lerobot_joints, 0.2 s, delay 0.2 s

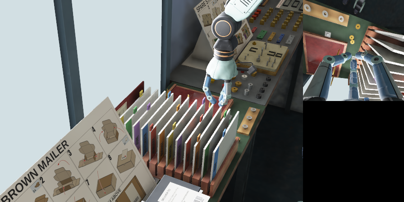R joints -20 17 126 4 32 -76, 337 147 136, -5 7 -100, -3 100 7, 13, tips 0 -15 147, 13 7 146, -12 8 147. Torso joints 289. Base. Camera -257 1131 894, 55 -62 -56, -74 -67 0
{"j1.pos": -19.8, "j2.pos": 16.8, "j3.pos": 125.9, "j4.pos": 4.1, "j5.pos": 32.0, "j6.pos": -75.8, "grip.pos": 9, "thumb_x.pos": 0.0, "thumb_y.pos": -14.8, "thumb_z.pos": 146.6, "index_x.pos": 12.7, "index_y.pos": 6.9, "index_z.pos": 146.4, "middle_x.pos": -12.4, "middle_y.pos": 7.5, "middle_z.pos": 146.9, "t1.pos": 288.5, "forward.pos": 0.0, "left.pos": 0.0, "turn_left.pos": 0.0}

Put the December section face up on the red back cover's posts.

{"j1.pos": -18.3, "j2.pos": 11.2, "j3.pos": 120.8, "j4.pos": 8.8, "j5.pos": 44.5, "j6.pos": -62.6, "grip.pos": 9, "thumb_x.pos": 0.0, "thumb_y.pos": -14.9, "thumb_z.pos": 146.7, "index_x.pos": 12.0, "index_y.pos": 7.7, "index_z.pos": 146.3, "middle_x.pos": -12.4, "middle_y.pos": 6.7, "middle_z.pos": 146.1, "t1.pos": 288.5, "forward.pos": 0.0, "left.pos": 0.0, "turn_left.pos": 0.0}
